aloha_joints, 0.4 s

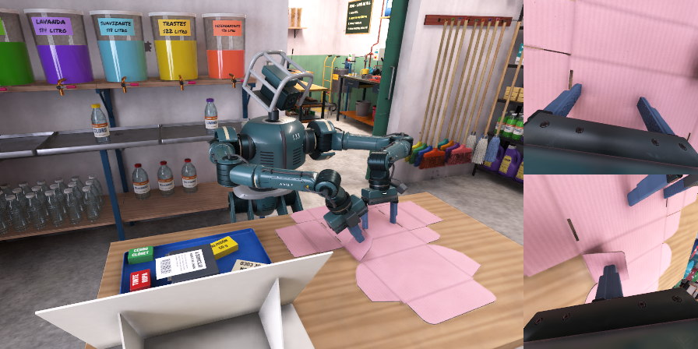R joints 96 9 -91 60 109 -65 48, 583 70 903, 12 51 -85, -4 86 50, 0. L joints 94 52 -87 108 83 -87 56, 485 220 867, 23 0 -97, 0 -100 0, 100. Torso joints 254. Base. Camera 1210 -424 1429, -87 27 -40, 30 95 0
[1.635, 0.899, -1.526, 1.885, 1.449, -1.521, 0.984, 0.91, 1.675, 0.153, -1.582, 1.048, 1.907, -1.138, 0.839, 0.00, 0.254, 0.000, 0.000, 0.000]

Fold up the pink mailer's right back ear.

[1.617, 0.903, -1.533, 1.883, 1.448, -1.501, 0.981, 0.91, 1.652, 0.130, -1.588, 1.045, 1.881, -1.120, 0.857, 0.00, 0.253, 0.000, 0.000, 0.000]
